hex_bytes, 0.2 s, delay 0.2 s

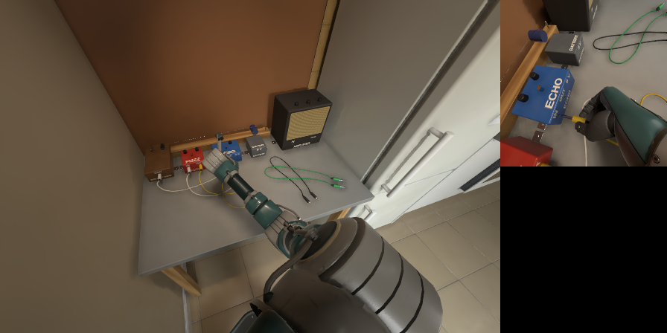R -123 640 580, -50 73 47, 87 42 26, 1, tips 16 37 125, 15 60 126, 7 45 62, -10 43 56, -22 42 51. Base. Head -46 47. Camera 684, 0 74 68, 100 0 0

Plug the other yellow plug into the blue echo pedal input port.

8247FB819800800800FFF800800800800800800800800800800800800800800800800800800800800
